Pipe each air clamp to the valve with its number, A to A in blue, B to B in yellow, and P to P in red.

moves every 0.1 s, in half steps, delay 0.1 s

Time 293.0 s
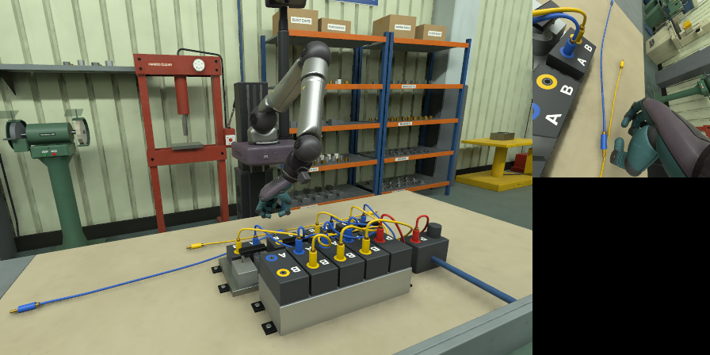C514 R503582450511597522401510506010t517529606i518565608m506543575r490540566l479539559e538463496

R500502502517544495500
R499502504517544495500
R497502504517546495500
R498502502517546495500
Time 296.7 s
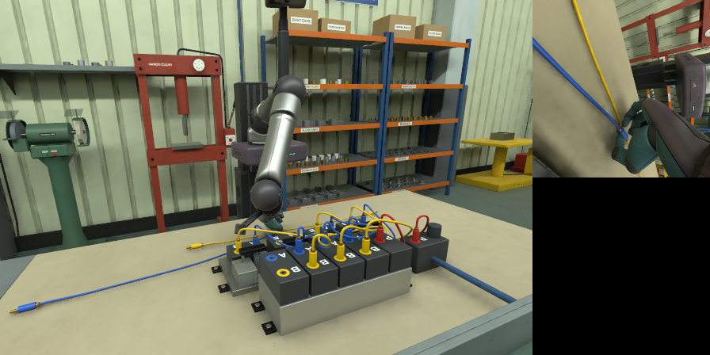C514 R506596451550582528452499588005t517534606i518566607m506543575r490540566l479539559e516489472

Rt501510493i502488495m500500497r500500498l500500498
Rt500502500i500496501m499500500r499500500l501500500
Rt500499502i499503502m500500501r500500501l500500501
Rt501508496i501491497m500501500r500500499l501500500
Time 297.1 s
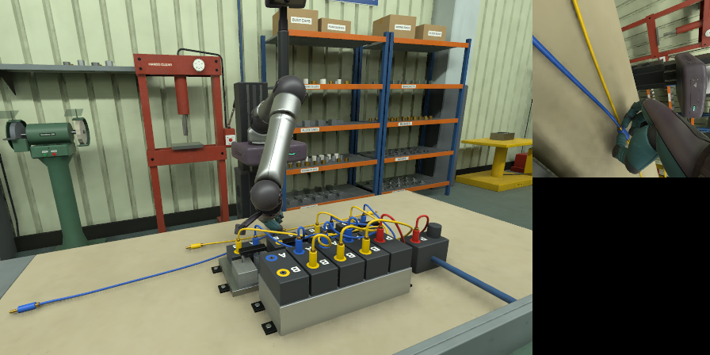C514 R506596451550582528452499588001t518537605i518562606m506543573r490540565l479539559e516489472

Rt503520486i504480489m500500497r500500497l500500498
Rt504527479i506473482l501500497
Rm500500497r500500497
Rt504527478m500500497r500500497l501501497
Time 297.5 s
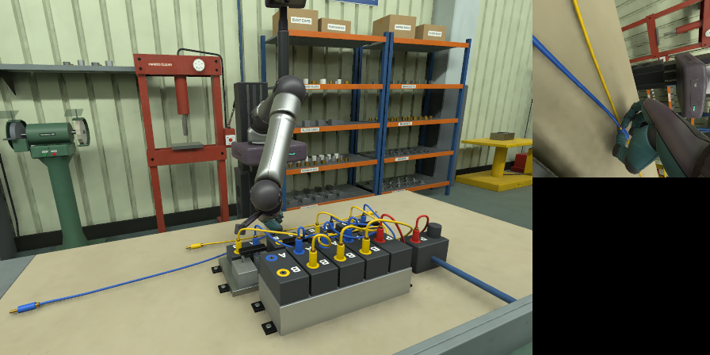C514 R506596451550582528452499588000t518538605i518562606m506543571r490540563l479539557e516489472

Ri506473481m500500497
Rm500500497r500500497l500500498
R500500500t504527477i506472481m500500497r500501497l500500498
R500492502
